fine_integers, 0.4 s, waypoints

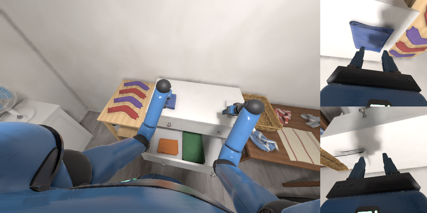R 593 -352 490, 47 -3 -88, 1 100 -3, 51. L 626 93 518, 49 6 -87, -3 100 5, 51. Base. Head 11 52. Camera 105 15 1074, 61 12 -78, 20 -98 0
59295,-35172,48986,30,26486,-373,5128,62620,9310,51814,-166,26253,764,5118,0,0,0,2000,9004

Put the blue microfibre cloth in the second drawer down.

70200,-41648,45274,611,29585,-1453,5128,69624,2591,45179,-123,29565,1490,5118,-1,-11,-1,2006,9004
